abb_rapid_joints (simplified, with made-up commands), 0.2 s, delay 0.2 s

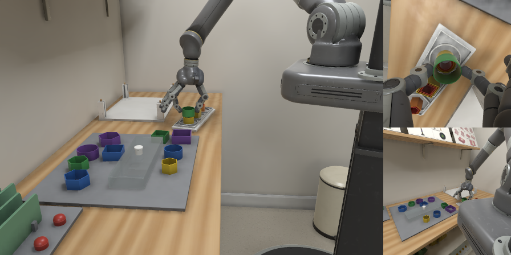R joints 39 49 30 104 -46 39 -37, 592 -135 84, 6 4 -100, 78 62 7, 49, tips 0 -37 176, 30 108 169, 0 35 178, -30 108 169. Torso joints 841. Camera -11 1010 472, 43 -83 -35, -89 -46 -1
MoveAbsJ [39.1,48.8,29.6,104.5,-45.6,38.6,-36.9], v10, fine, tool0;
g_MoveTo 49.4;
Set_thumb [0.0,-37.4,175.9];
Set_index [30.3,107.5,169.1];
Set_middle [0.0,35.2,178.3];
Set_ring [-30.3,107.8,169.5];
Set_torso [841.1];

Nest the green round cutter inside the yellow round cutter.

MoveAbsJ [37.9,51.2,27.9,103.9,-46.2,36.1,-35.4], v80, fine, tool0;
g_MoveTo 34.8;
Set_thumb [0.0,-33.8,175.2];
Set_index [30.3,108.5,168.8];
Set_middle [0.0,28.9,177.2];
Set_ring [-30.3,107.8,169.6];
